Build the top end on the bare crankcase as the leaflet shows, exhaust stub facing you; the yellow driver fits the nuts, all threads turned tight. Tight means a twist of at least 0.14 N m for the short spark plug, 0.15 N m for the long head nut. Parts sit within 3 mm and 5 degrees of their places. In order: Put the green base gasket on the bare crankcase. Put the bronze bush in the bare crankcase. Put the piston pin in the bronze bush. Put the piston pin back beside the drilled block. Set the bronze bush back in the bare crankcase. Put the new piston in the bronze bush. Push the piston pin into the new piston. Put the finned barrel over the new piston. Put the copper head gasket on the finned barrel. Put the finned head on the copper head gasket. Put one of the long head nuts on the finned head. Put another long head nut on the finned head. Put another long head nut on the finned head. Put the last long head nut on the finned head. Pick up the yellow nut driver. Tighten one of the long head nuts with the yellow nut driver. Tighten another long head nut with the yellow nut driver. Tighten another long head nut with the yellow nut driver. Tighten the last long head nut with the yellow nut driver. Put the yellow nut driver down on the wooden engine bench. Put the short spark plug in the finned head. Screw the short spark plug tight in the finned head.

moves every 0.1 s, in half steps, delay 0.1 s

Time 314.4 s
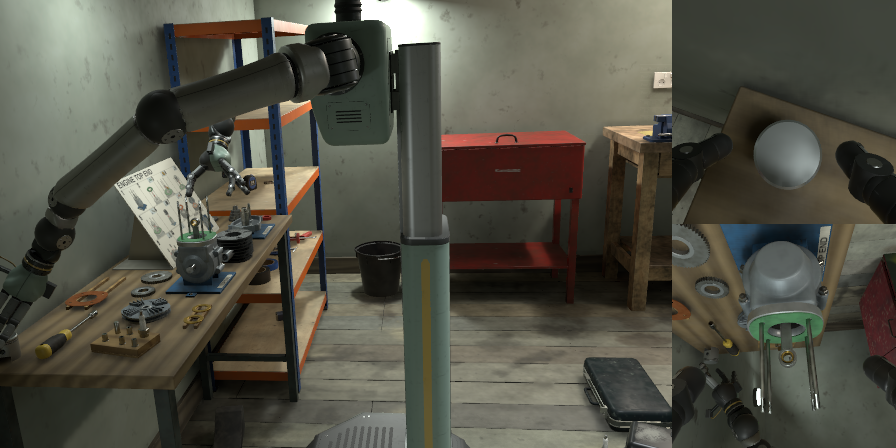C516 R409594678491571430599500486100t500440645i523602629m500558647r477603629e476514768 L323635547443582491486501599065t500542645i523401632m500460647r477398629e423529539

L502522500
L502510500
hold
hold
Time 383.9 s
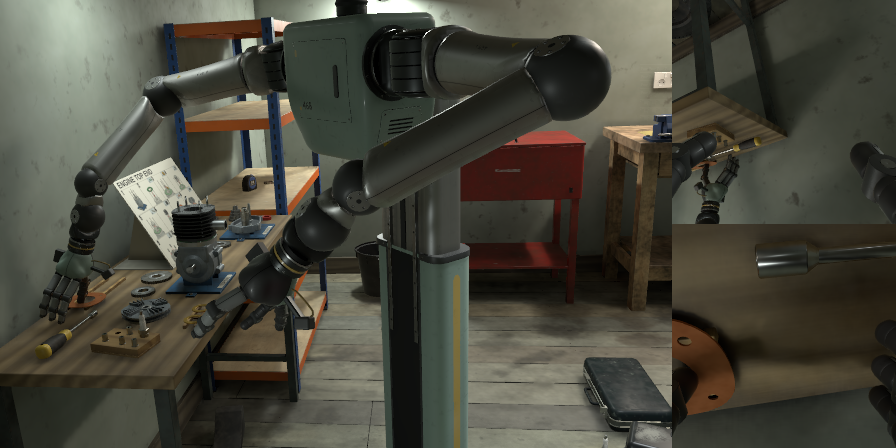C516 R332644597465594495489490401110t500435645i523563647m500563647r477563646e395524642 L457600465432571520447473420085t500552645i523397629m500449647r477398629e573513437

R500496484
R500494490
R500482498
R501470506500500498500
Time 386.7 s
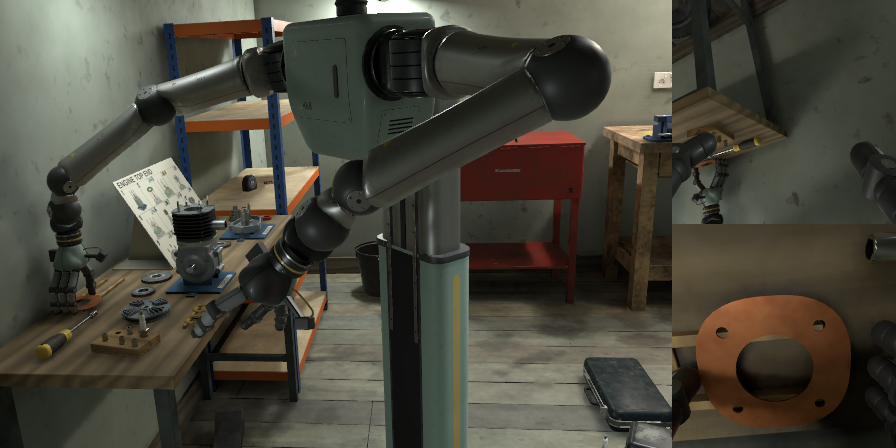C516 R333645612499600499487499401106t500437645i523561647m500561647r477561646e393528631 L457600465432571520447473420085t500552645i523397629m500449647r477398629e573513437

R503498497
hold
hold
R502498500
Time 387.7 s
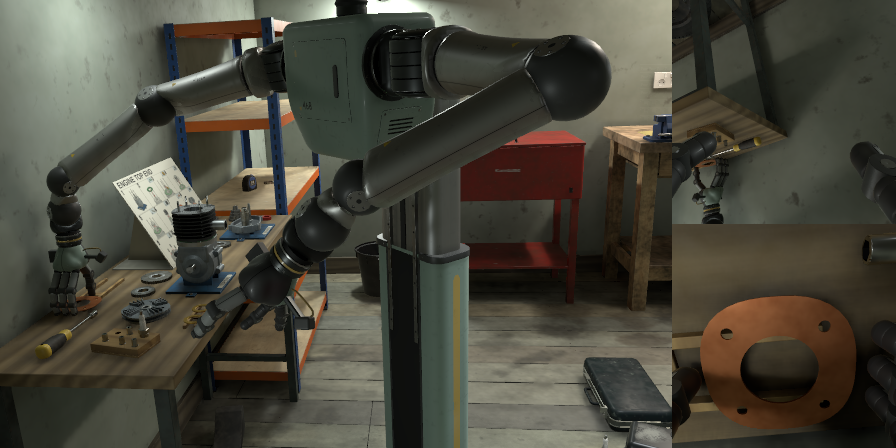C516 R334646612500600498487498401106t500437645i523561647m500561647r477561646e393529631 L457600465432571520447473420085t500552645i523397629m500449647r477398629e573513437

R502500500
hold
hold
hold
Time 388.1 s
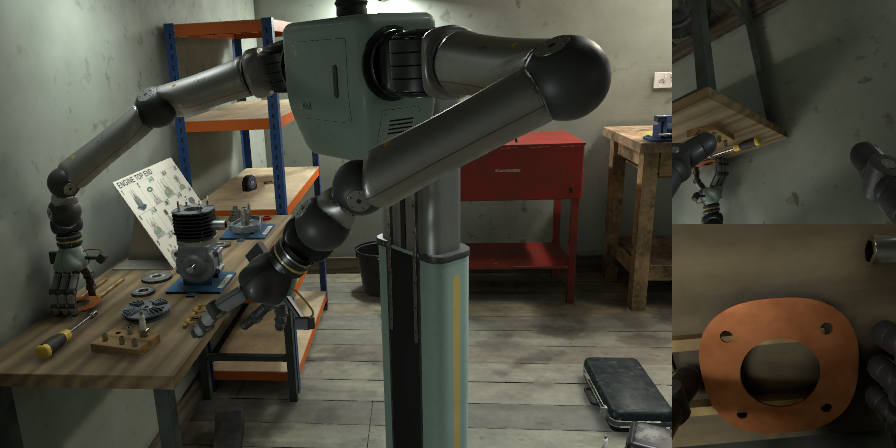C516 R334647612500600498487498401106t500437645i523561647m500561647r477561646e393529631 L457600465432571520447473420085t500552645i523397629m500449647r477398629e573513437

hold
hold
R502496502
Re499494494
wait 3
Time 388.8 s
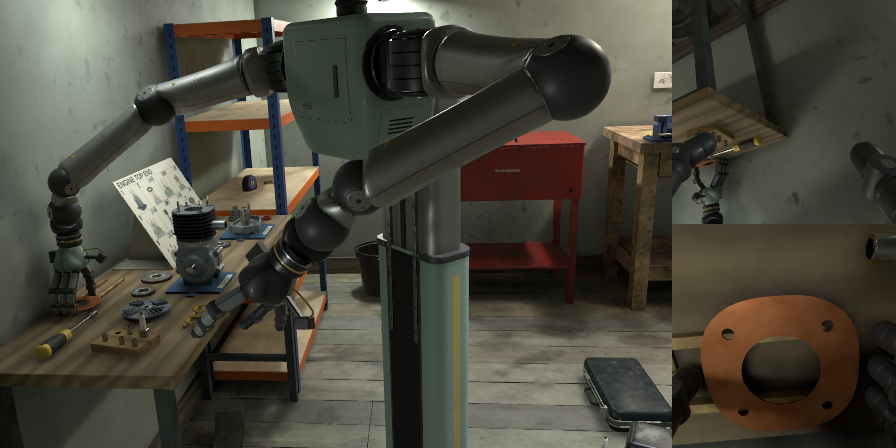C516 R334646612500600498487498401106t500437645i523561647m500561647r477561646e393528631 L457600465432571520447473420085t500552645i523397629m500449647r477398629e573513437

R504498501t500504500i500497500m500497500r500496500
Rt500508500i500493500m500494500r500493500
R504498501t500511500i500490500m500491500r500490500
Rt500510500i500489500m500490500r500494500
Rt500499500i500495500m500501500r500494500
Ri500500501m500499500r500498500
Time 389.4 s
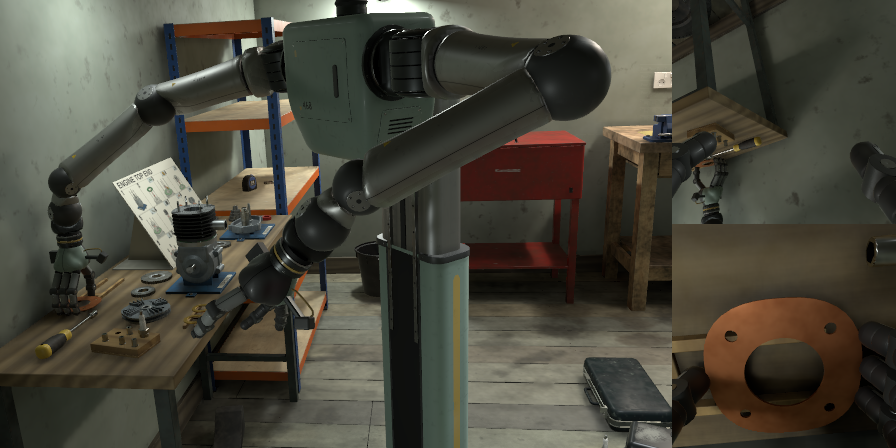C516 R334646612500600498487498401094t500443645i523552646m500555647r477553646e393528631 L457600465432571520447473420085t500552645i523397629m500449647r477398629e573513437

Rt500503501i500499500m500498500r500498500
Rt500506501i500499500m500497500
Rt500508501i500494500m500495500r500496500
Rt500508500
Rm500495500r500495500
hold
R502496500
R502494500
R502490500
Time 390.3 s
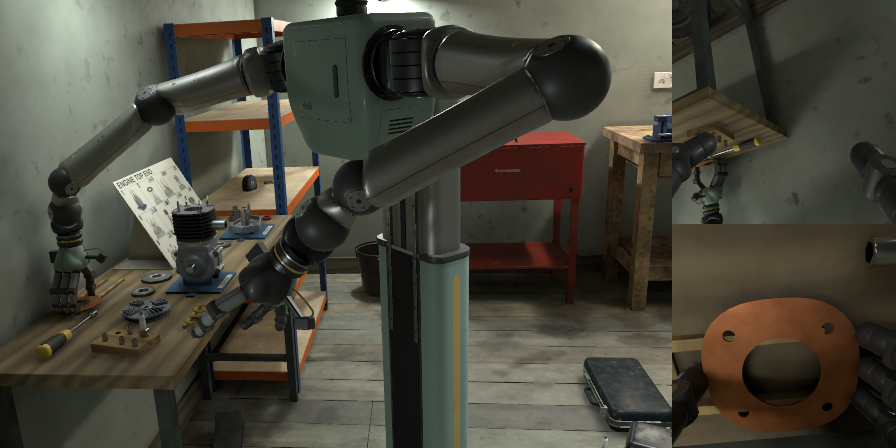C516 R334646612500600498487498401093t500443645i523551647m500554646r477551646e393527631 L457600465432571520447473420085t500552645i523397629m500449647r477398629e573513437

R504484501
R504480501t500507501i500496500m500496501r500497501
R502482500t500505500i500496500m500496500r500496500
R502484502t500504500i500496500m500496500r500496500
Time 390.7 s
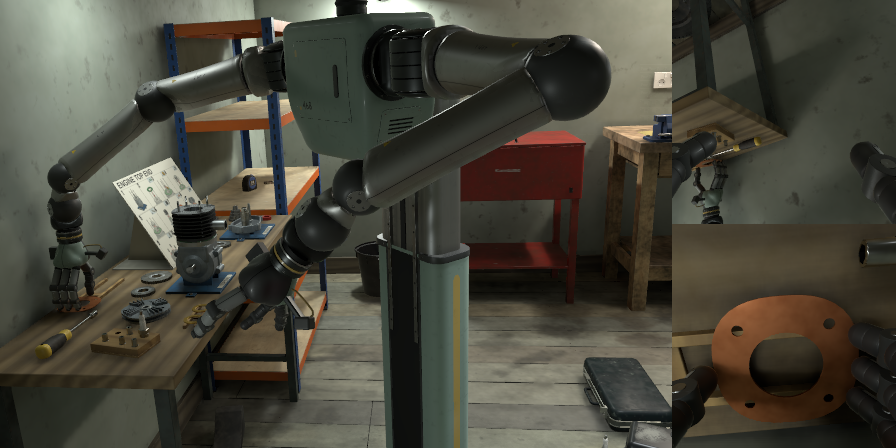C516 R334643612500600498487498401082t500449645i523547647m500549647r477547647e393525633 L457600465432571520447473420085t500552645i523397629m500449647r477398629e573513437

Rt500499500i500501500m500499500r500501500
R502496500t500500499
Rt500500499
Rt500501500
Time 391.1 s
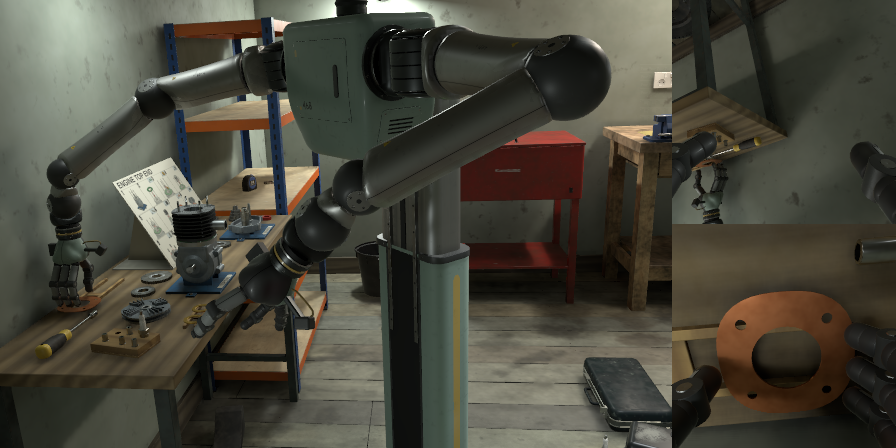C516 R334641612500600498487498401079t500451645i523546647m500547647r477547647e393524634 L457600465432571520447473420085t500552645i523397629m500449647r477398629e573513437

R502498500t500499500i500502500r500501500
Rt500496500i500505500m500504500r500504500
Rt500492500i500508500m500507500r500508500
Rt500490500i500510500m500510500r500510500
Rt500489500i500510500m500510500r500510500
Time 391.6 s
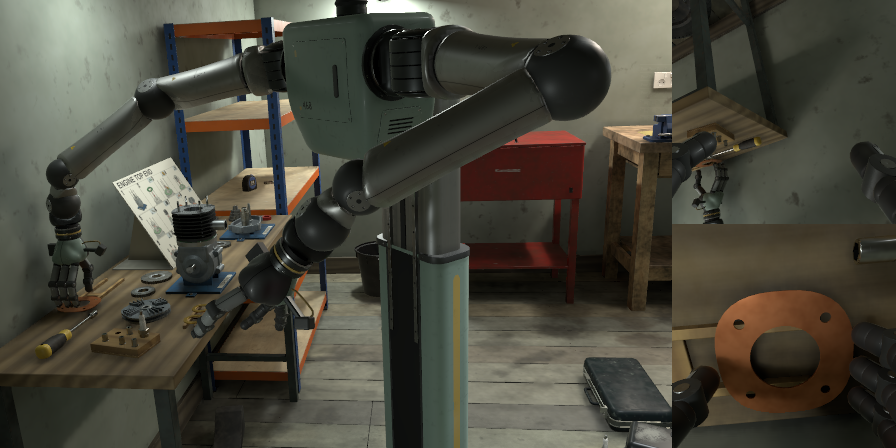C516 R334641612500600498487498401088t500447645i523552647m500552647r477552647e393524634 L457600465432571520447473420085t500552645i523397629m500449647r477398629e573513437

Rr500507500
hold
hold
hold
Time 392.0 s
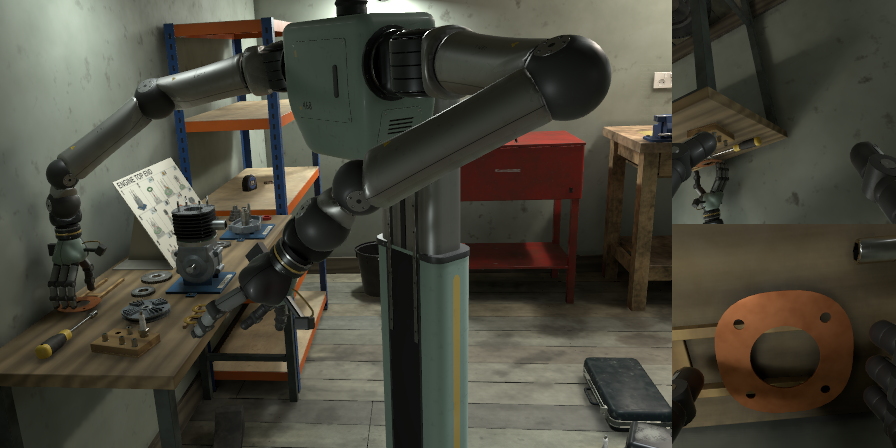C516 R334641612500600498487498401104t500438645i523560647m500560647r477560647e393524634 L457600465432571520447473420085t500552645i523397629m500449647r477398629e573513437

hold
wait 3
R502500500
R502502500
R502504498502500500500
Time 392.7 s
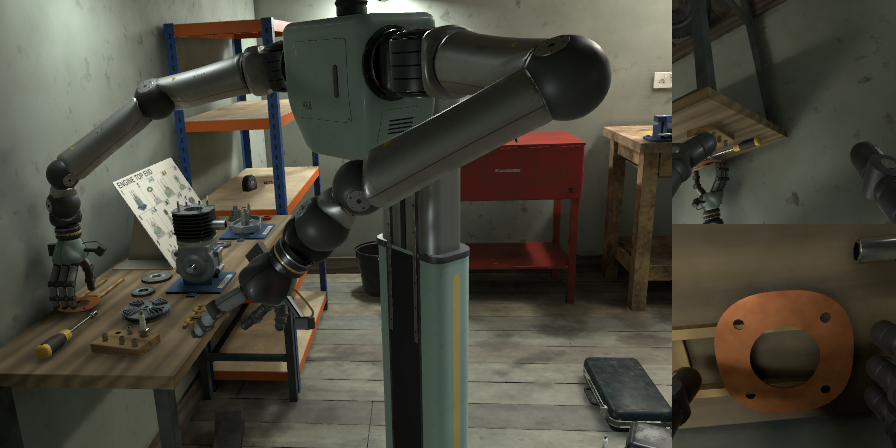C516 R334642612500600498487498401105t500438645i523560647m500560647r477561647e393525633 L457600465432571520447473420085t500552645i523397629m500449647r477398629e573513437

R503506497504500501500
R502510498
R502510500
R502508500
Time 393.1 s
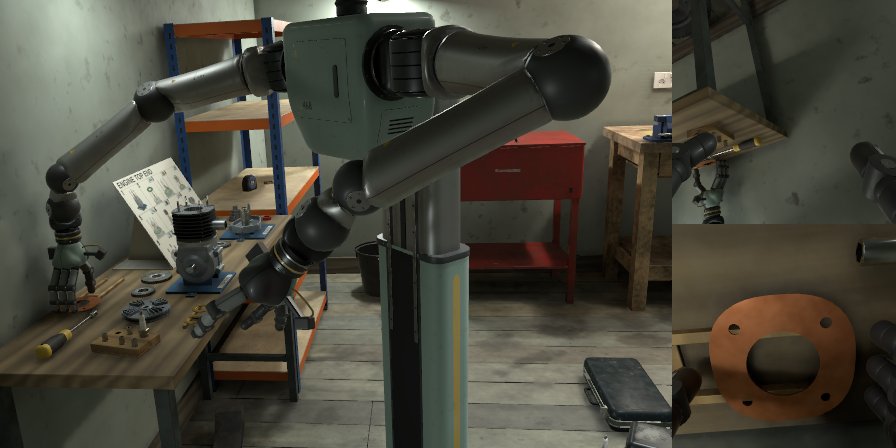C516 R334644612500600500487500401105t500438645i523560647m500560647r477561647e393526631 L457600465432571520447473420085t500552645i523397629m500449647r477398629e573513437

R502508500
R502508500
R502506500
R502504500
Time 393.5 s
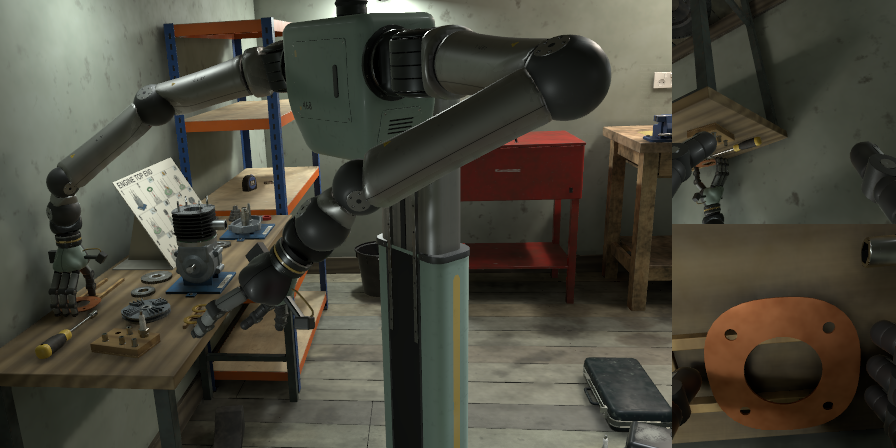C516 R334646612500600500487500401105t500438645i523560647m500560647r477561647e393528630 L457600465432571520447473420085t500552645i523397629m500449647r477398629e573513437

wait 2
Rt500502500
Rt500506500i500496500m500497500r500496500
Rt500509500i500493500m500493500r500493500
Rt500511500i500490500m500490500r500490500
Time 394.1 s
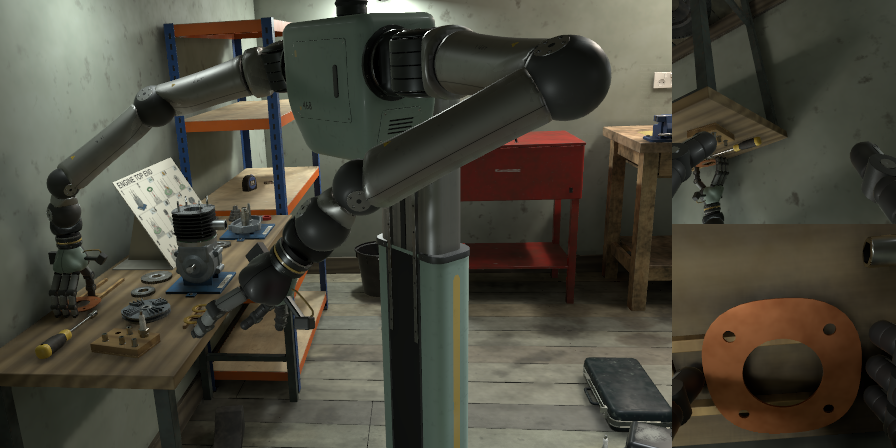C516 R334647612500600500487500401098t500442645i523557647m500557647r477557647e393528630 L457600465432571520447473420085t500552645i523397629m500449647r477398629e573513437

Rt500509500i500490500m500490500r500490500
Rt500498501i500501500m500501500r500501500
Rt500502501i500502500m500499500r500501500
Rt500505501i500502500
R502498500t500507501i500496500m500496500r500496500
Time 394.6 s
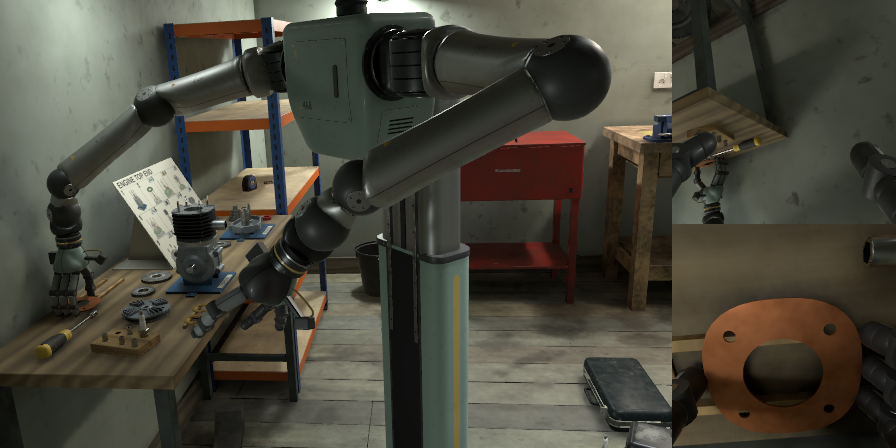C516 R334647612500600500487500401095t500443645i523554647m500556647r477554647e393528630 L457600465432571520447473420085t500552645i523397629m500449647r477398629e573513437

Rt500507500m500495500
Rt500508500i500495500m500494500r500495500
hold
Rm500494501
hold
Rt500509501
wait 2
R502496500
R502494500
R502492500
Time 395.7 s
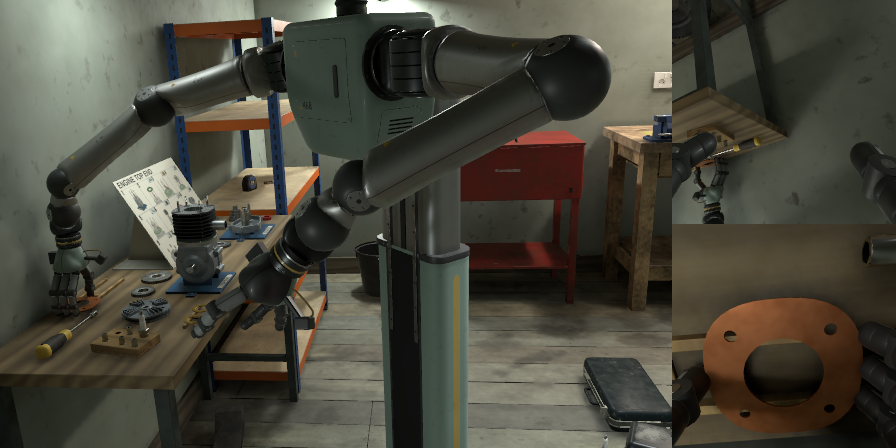C516 R334646612500600500487500401094t500444645i523553647m500555647r477553646e393528630 L457600465432571520447473420085t500552645i523397629m500449647r477398629e573513437

R502490500
R502484500
R503482503t500509500i500495500m500493500r500495500
R503484503
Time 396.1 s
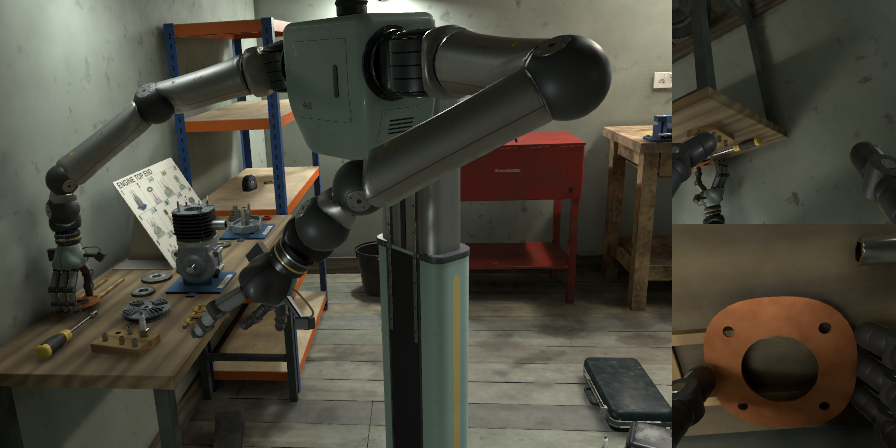C516 R334644612499600500487500401082t500451646i523550647m500550647r477549647e393526631 L458600465432571520447473420085t500552645i523397629m500449647r477398629e573513437

R502488500t500505500i500496500m500496500r500496500
R502492500t500495500i500499500m500500499r500499500
Rt500498500m500499500
R502496500t500498499i500501500m500501500r500501500
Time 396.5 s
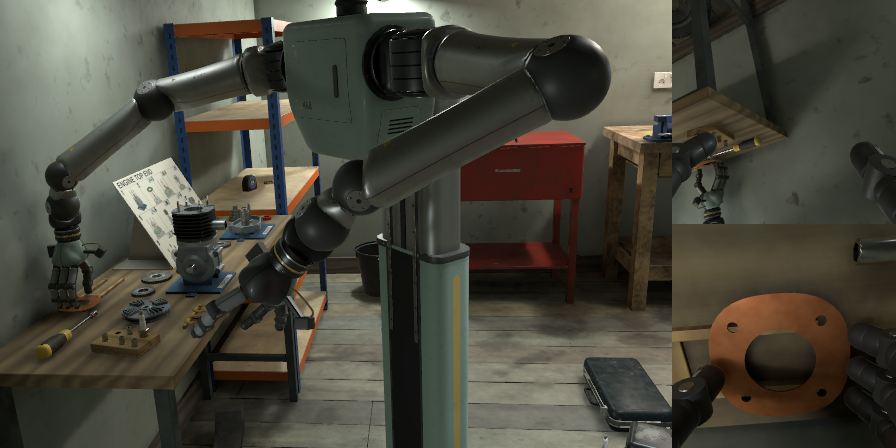C516 R334642612499600500487500401079t500451646i523547647m500548647r477547646e393525632 L457600465432571520447473420085t500552645i523397629m500449647r477398629e573513437

Rm500499500
Rt500498499i500503500m500503500r500503500
Rt500494500i500506500m500506500r500506500
Rt500491500i500509500m500509500r500509500
Rt500489500i500511500m500511500r500511500
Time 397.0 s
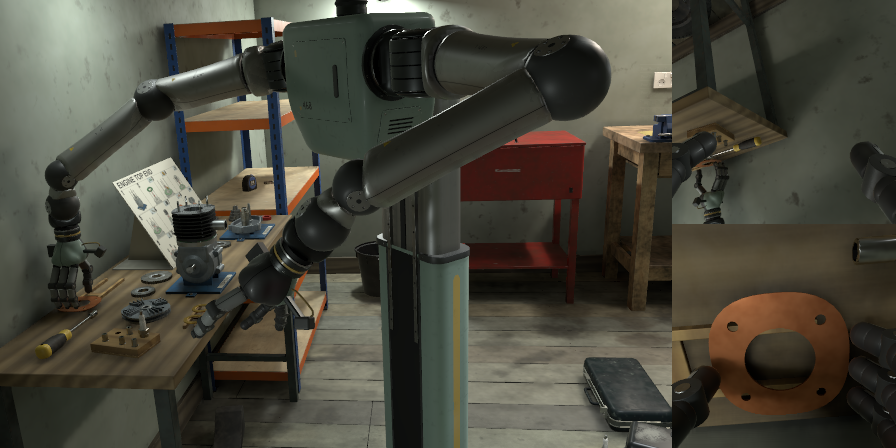C516 R334642612499600500487500401086t500448645i523551647m500551647r477551647e393525632 L457600465432571520447473420085t500552645i523397629m500449647r477398629e573513437

Rt500491500
Rr500505500
hold
hold
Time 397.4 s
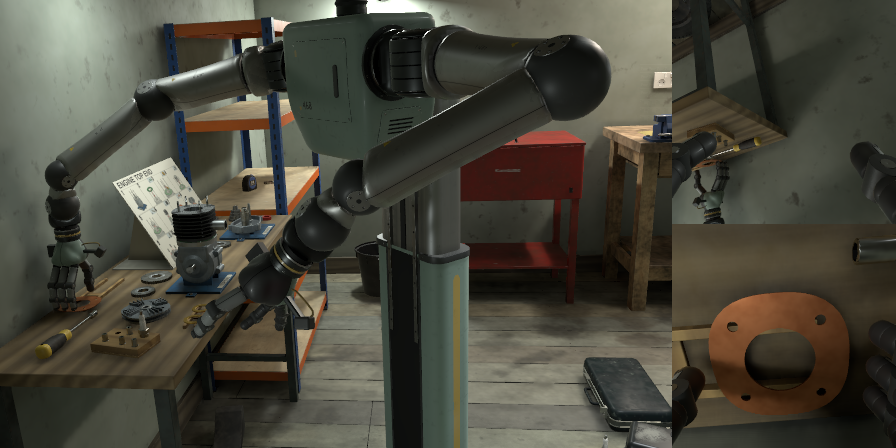C516 R334642612499600500487500401104t500439645i523560647m500560647r477560647e393525632 L457600465432571520447473420085t500552645i523397629m500449647r477398629e573513437

Ri500501500
hold
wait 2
R504500501
R503502503
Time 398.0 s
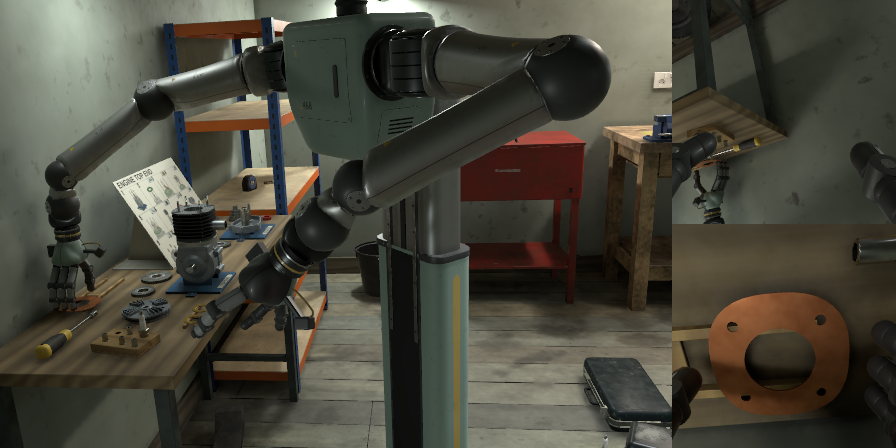C516 R334642612500600500487500401105t500438645i523561647m500561647r477561647e393525632 L457600465432571520447473420085t500552645i523397629m500449647r477398629e573513437

R502504502
R502506502
R502508502500498500500
R502510502
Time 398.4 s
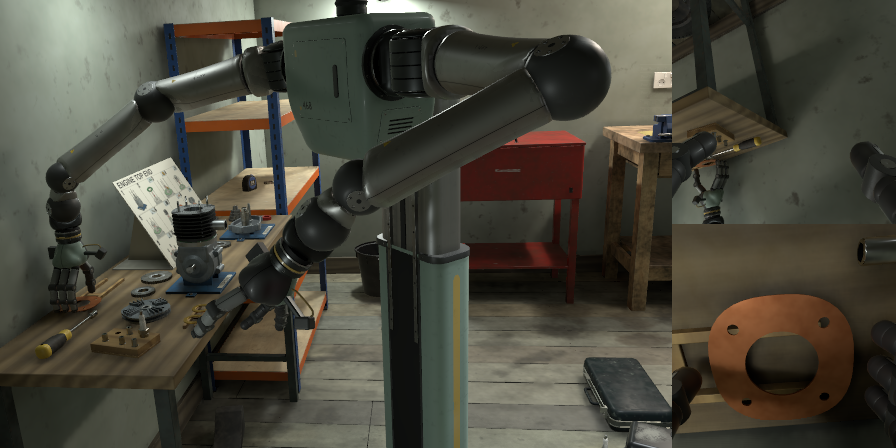C516 R334644612500600500487500401105t500438645i523561647m500561647r477561647e393526631 L457600465432571520447473420085t500552645i523397629m500449647r477398629e573513437

R502510500
R502510500
R502506500
R504502501
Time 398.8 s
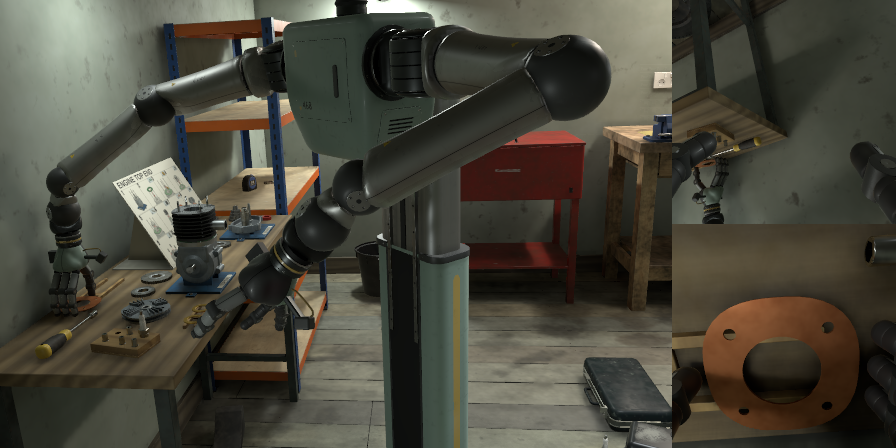C516 R334646612500600500488500401105t500438645i523561647m500561647r477561647e393528630 L457600465432571520447473420085t500552645i523397629m500449647r477398629e573513437

R502502502
R502502502
hold
R502500500
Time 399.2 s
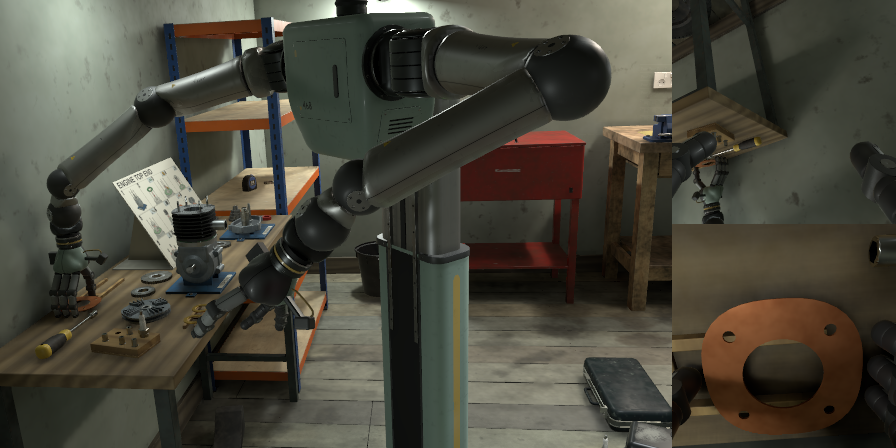C516 R334647612500600500488500401105t500438645i523561647m500561647r477561647e393529630 L457600465432571520447473420085t500552645i523397629m500449647r477398629e573513437

hold
R502498500
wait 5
Rt500502500i500499500m500499500r500499500
Rt500505500i500496500m500496500r500496500
Rt500509500i500492500m500492500r500492500
R504498501t500511500i500490500m500490500r500490500
Ri500490500m500490500r500490500
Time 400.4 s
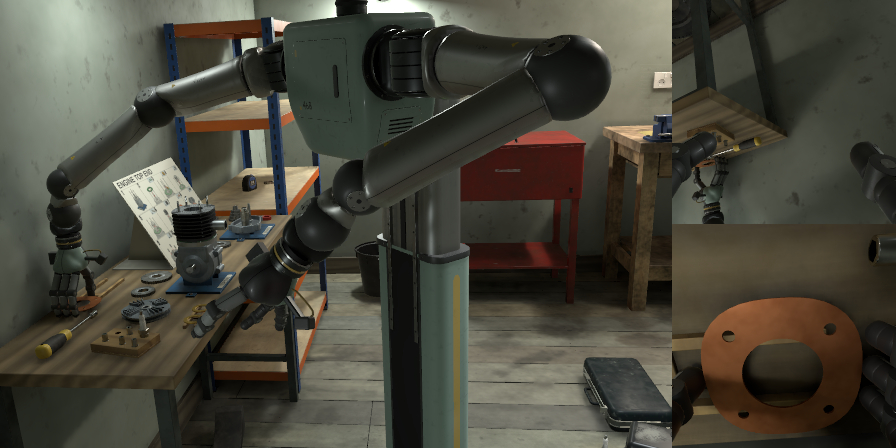C516 R334647612500600500488500401095t500443645i523554647m500555647r477554647e393529630 L457600465432571520447473420085t500552645i523397629m500449647r477398629e573513437

Rt500496500i500495500m500501500r500495500
Rt500499501i500500501m500499500r500499500
Rt500505501i500500501m500498500
Rt500511501i500499500m500495500r500499500
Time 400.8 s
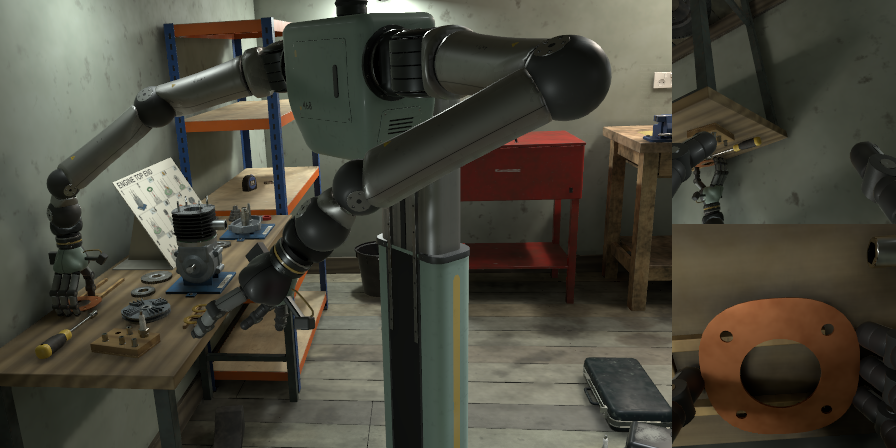C516 R334647612500600500488500401096t500441645i523552647m500554646r477552647e393529630 L457600465432571520447473420085t500552645i523397629m500449647r477398629e573513437

Rt500510501i500498500
Rt500510501i500494500m500493501r500494501
Rm500492500r500493500
hold
Rr500495500
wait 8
R502496502
hold
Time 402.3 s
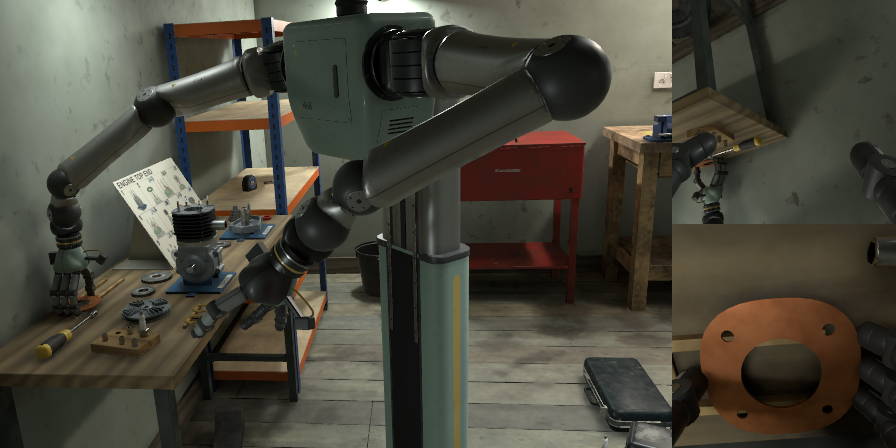C516 R334647612500600500488500401093t500443645i523551647m500553646r477551646e393529630 L457600465432571520447473420085t500552645i523397629m500449647r477398629e573513437

R502492500
R504490501
R504490501
R502492500
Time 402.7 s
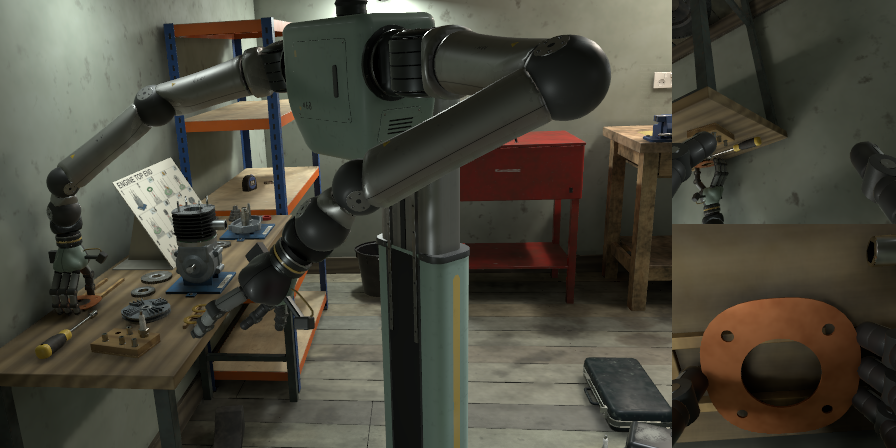C516 R334646612500600500488500401093t500442645i523551647m500553646r477551646e393528631 L457600465432571520447473420085t500552645i523397629m500449647r477398629e573513437

hold
R502496500
hold
hold
hold
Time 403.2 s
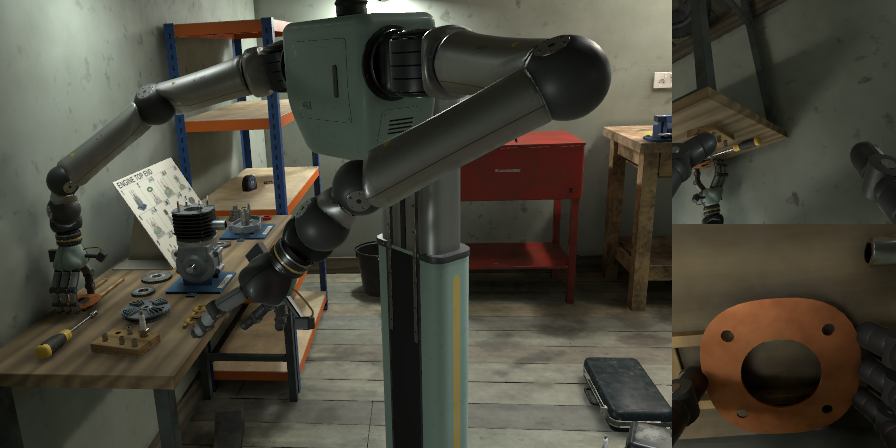C516 R334645612500600500488500401093t500442645i523551647m500553646r477551646e393527631 L457600465432571520447473420085t500552645i523397629m500449647r477398629e573513437

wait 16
R502492500 L502494500
R502482500e501486496 L502482500e496484499
R502466500e501472496 L502466500e496470499
R504452501e500460500 L502454502e498462500
R504452501e500460500 L503454503e498462500
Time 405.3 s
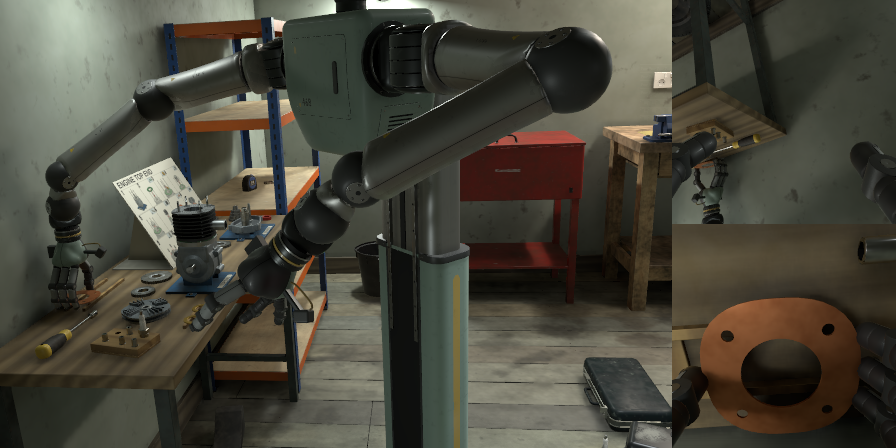C516 R334640612500600500488500401093t500442645i523551647m500553646r477551646e393521632 L457595464432571520447473420085t500552645i523397629m500449647r477398629e573508437

R502464500e499470494 L502464500e496466499
R502470500e500474492 L502472500e494472499
R502470500e500474492 L502472500e494470499
R502466500e501470494 L502468500e494466499
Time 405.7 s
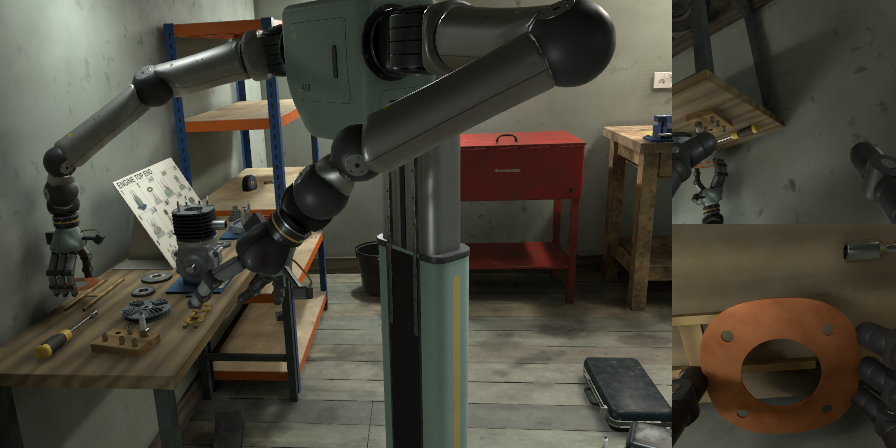C516 R334632612500600500488500401093t500442645i523551647m500553646r477551646e393514632 L457587465432571520447473420085t500552645i523397629m500449647r477398629e573501437

R504462501e501468496 L502464500e496466499
R502460500e499468494 L504462501e496466499
R502466502e500470492 L504466501e494466499
R502474500e500478490 L502474500e492468498
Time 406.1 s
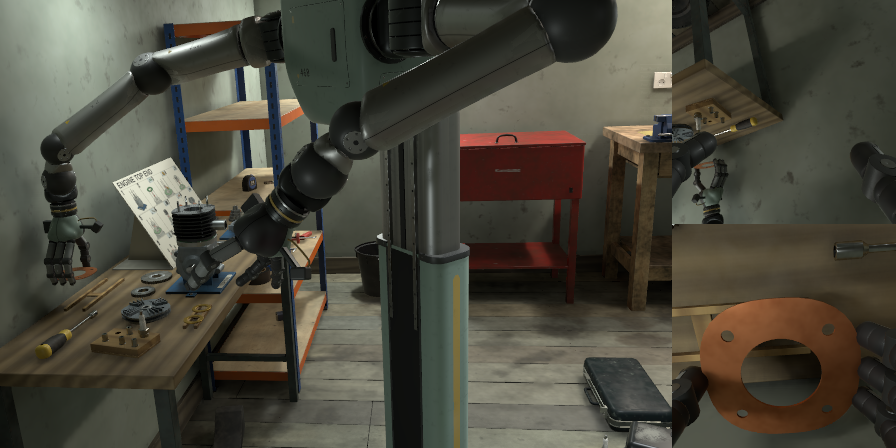C516 R334625612500600500488500401093t500442645i523551647m500553646r477551646e393507632 L458579465432571520447473420085t500552645i523397629m500449647r477398629e574493437

Re501488486 Le489480495
hold
hold
hold
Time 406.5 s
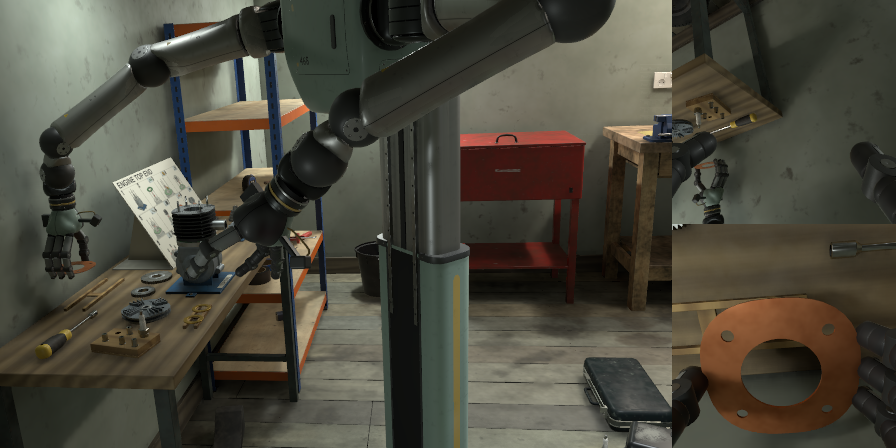C516 R334623612500600500488500401093t500442645i523551647m500553646r477551646e393505631 L457578464433571520447473420085t500552645i523397629m500449647r477398629e573490437

L502496502
R503494503
R507482504
R515468505
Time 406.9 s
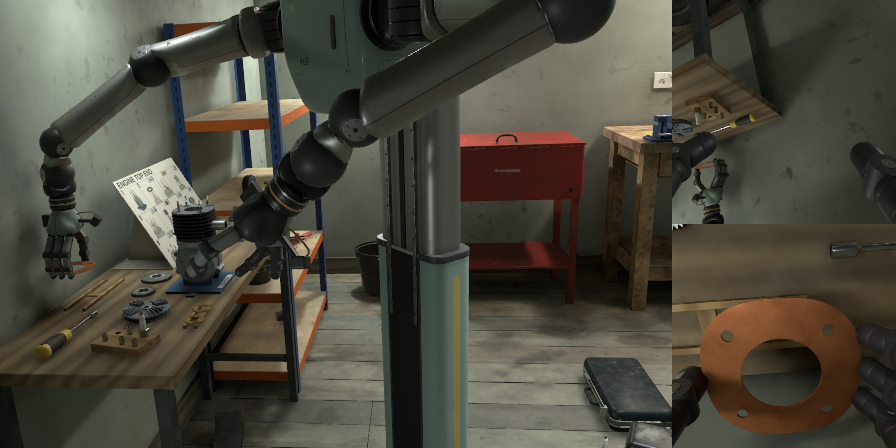C516 R334622612500600500488500401093t500442645i523551647m500553646r477551646e393504633 L457578465432571520447473420085t500552645i523397629m500449647r477398629e573490437

R534450514
R552434522498500500500
R561428528
R563428528
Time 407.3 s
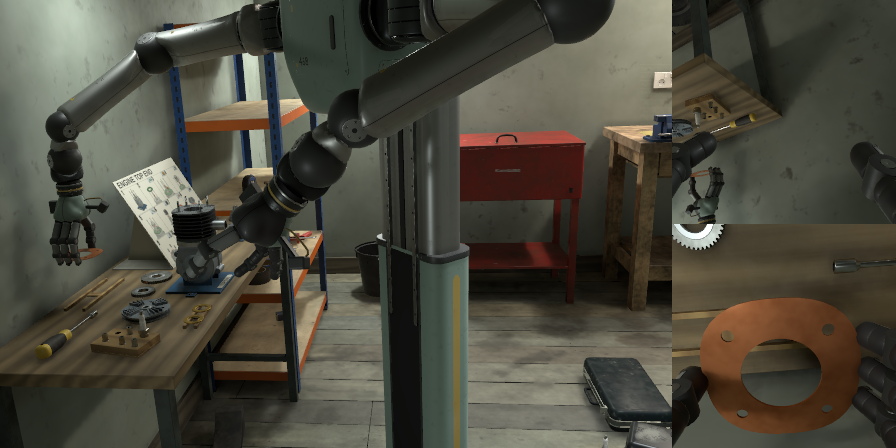C516 R342611616499600499488499401093t500442645i523551647m500553646r477551646e397493650 L457578465432571521447473420085t500552645i523397629m500449647r477398629e573490437

R562432526
R564434525
R566438525
R570440528500502498500e545480563
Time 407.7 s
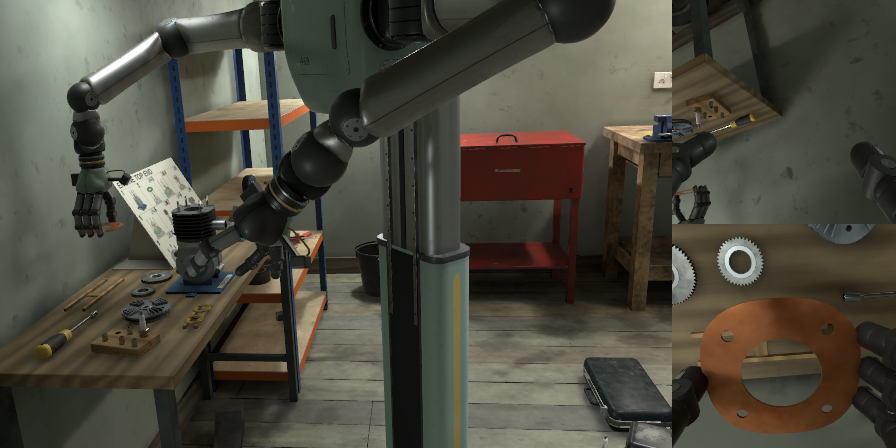C516 R355596622499600499488499401093t500442645i523551647m500553646r477551646e406487667 L457578465432571520447473420085t500552645i523397629m500449647r477398629e573490437

R573444531
R575450529
R575458529
R574466527
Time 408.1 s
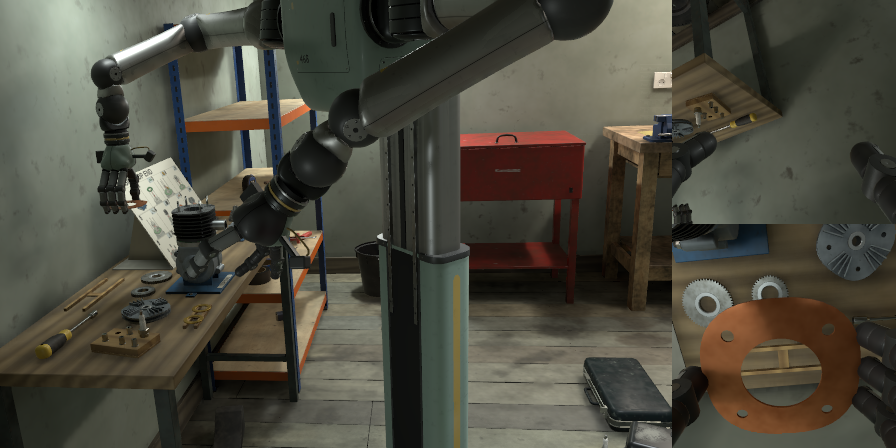C516 R371585628499600499487499401093t500442645i523551647m500553646r477551646e419486681 L457578465432571520447473420085t500552645i523397629m500449647r477398629e572490436

R572478524
R570488524
R565498521e547518529
R563504520e545514528
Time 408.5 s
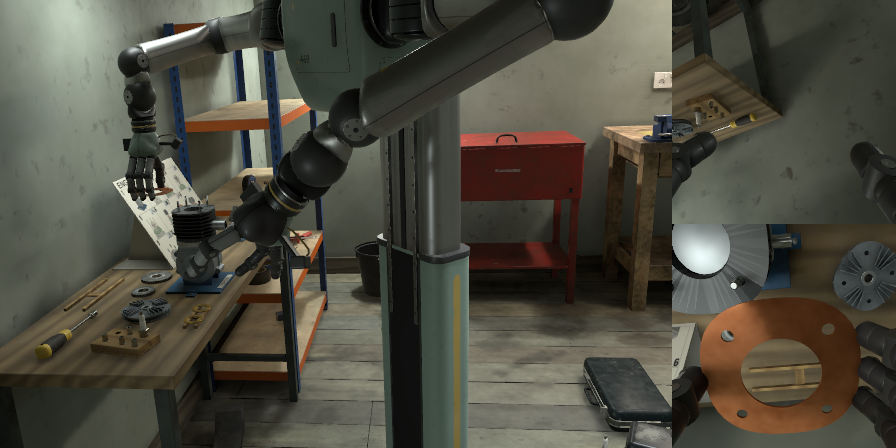C516 R386581634499600500487499401093t500442645i523551647m500553646r477551646e431490690 L457578465432571520447473420085t500552645i523397629m500449647r477398629e572490436

R561506520e545506526
R561506520e542494524
R549504517500500498500e533490518
R534502512e520490511
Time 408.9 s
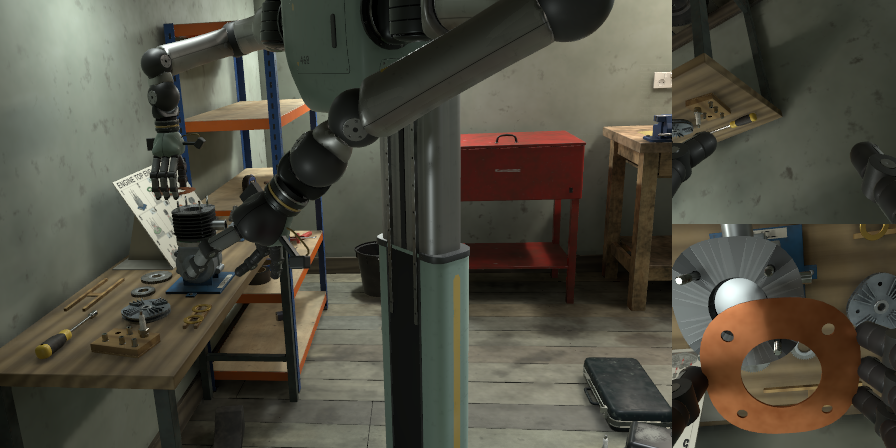C516 R398582638500600500487500401093t500442645i523551647m500553646r477551646e440489695 L457577465432571520447473420085t500552645i523397629m500449647r477398629e572490436

R515500505e511492507
R506498501
hold
hold
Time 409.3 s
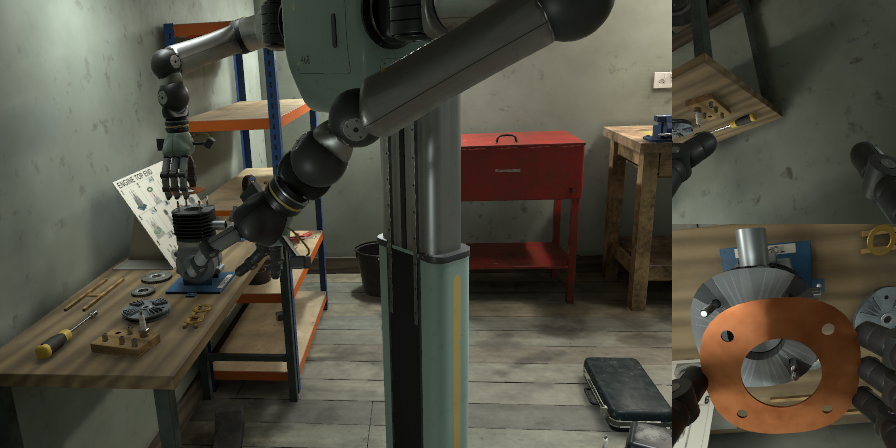C516 R401582639500600500487500401093t500442645i523551647m500553646r477551646e441488696 L457578465432571520447473420085t500552645i523397629m500449647r477398629e572490436

R513504517500498500500
R520508531e528488512
R519516527e521486509 Le498502500
R511520515500498500500
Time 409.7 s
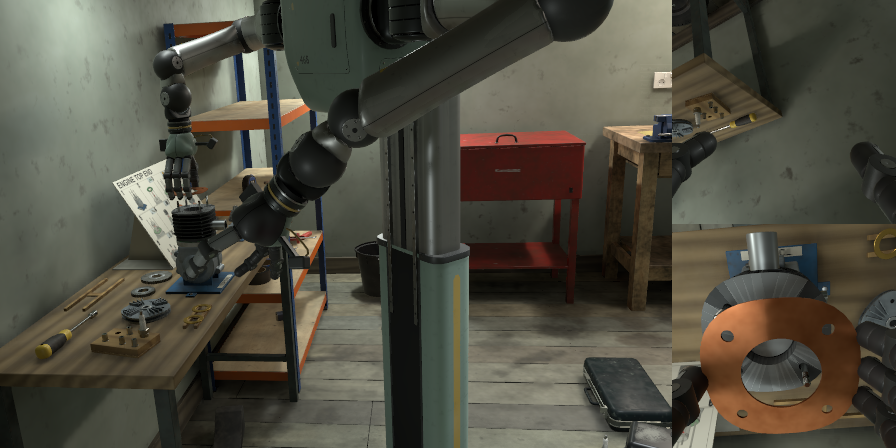C516 R404584643501600500488500401093t500442645i523551647m500553646r477551646e445487698 L457577465432571520447473420085t500552645i523397629m500449647r477398629e572490436

R505514507
hold
hold
hold
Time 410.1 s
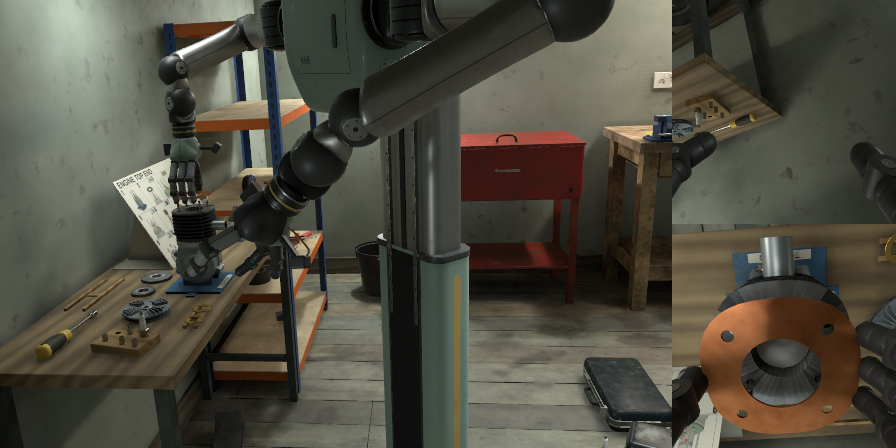C516 R404587644501600500489500401093t500442645i523551647m500553646r477551646e445487698 L457578465432571520447473420085t500552645i523397629m500449647r477398629e572490436

hold
hold
R502500500
R500502498
